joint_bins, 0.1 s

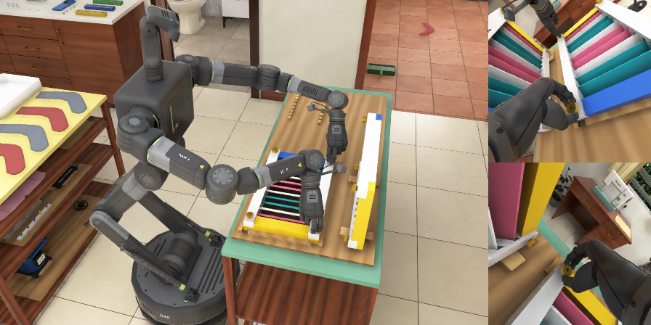R joints 76 15 -77 60 38 -105 113, 611 -187 79, 1 1 -100, 27 -96 0, 18, tips 13 30 124, 24 64 125, 6 62 125, -10 43 56, -22 42 51. L joints 77 29 -75 46 110 -72 -71, 611 193 78, 1 0 -100, -16 99 0, 18, tips 17 -30 124, 24 -63 126, 6 -63 125, -10 -43 56, -22 -42 51. Torso joints 291. Base. Camera 703 -1222 1171, -24 74 -63, 96 28 -3

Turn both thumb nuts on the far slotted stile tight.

128 128 129 127 128 128 129 7 128 128 128 128 128 128 128 128 128 128 128 128 128 128 128 128 127 128 126 128 126 125 8 128 128 128 128 128 128 128 128 128 128 128 128 128 128 128 128 128 128 128
